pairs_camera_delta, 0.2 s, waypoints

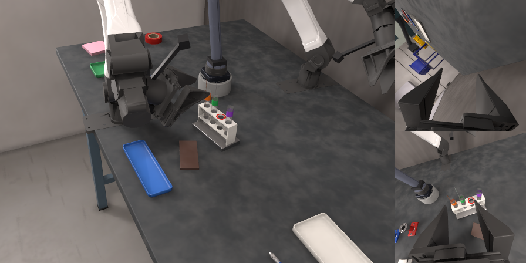R 3 -104 887, 72 17 67, 47 60 -65, 60. L 474 -120 1005, 3 95 -31, 73 19 66, 75. Camera 614, 5 -79 -61

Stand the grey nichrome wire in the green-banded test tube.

R: position x=-9 y=-4 z=-16 rotation rx=-0.5 ry=+0.5 rz=-0.3 grip=+15
